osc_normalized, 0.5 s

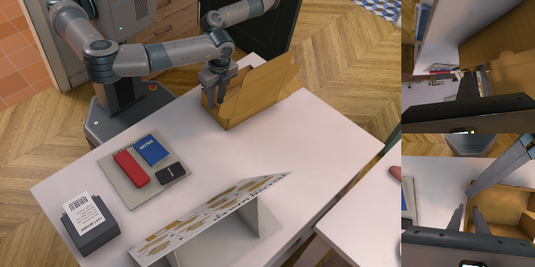R 632 -38 74, 0 0 -100, 16 99 0, 30. L 575 -27 96, 61 -67 -43, 74 67 0, 0. Base. Camera 1186 -677 1021, -42 43 -80, 69 72 3

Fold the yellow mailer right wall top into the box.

[0.004, 0.026, 0.058, -0.180, 0.027, 0.001, 1.00, 0.000, 0.000, 0.000, 0.000, 0.000, 0.000, 1.00, 0.000, 0.000, 0.000]
